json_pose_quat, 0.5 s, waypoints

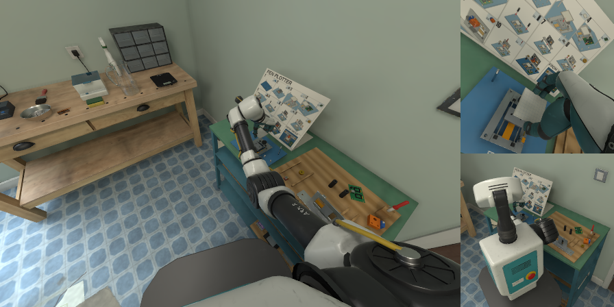R 615 -327 120, 1 0 -100, 34 -94 1, 53, tips 15 13 124, 24 80 125, 6 81 125, -10 42 56, -22 42 51. Base. Head -15 48. Camera 84 -22 655, 62 -17 -76, -26 -97 1
{"arm": {"position": [0.615, -0.327, 0.120], "rotation": [0.003, 0.985, 0.175, 0.007], "gripper": 0.053, "thumb": [0.015, 0.013, 0.124], "index": [0.024, 0.080, 0.125], "middle": [0.006, 0.081, 0.125], "ring": [-0.010, 0.042, 0.056], "little": [-0.022, 0.042, 0.051]}, "base": [0.000, 0.000, 0.000], "head": [-0.260, 0.837]}

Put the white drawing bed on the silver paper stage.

{"arm": {"position": [0.615, -0.328, 0.107], "gripper": 0.038, "thumb": [0.016, 0.032, 0.122], "index": [0.023, 0.072, 0.125], "middle": [0.006, 0.074, 0.124], "ring": [-0.011, 0.042, 0.057]}}
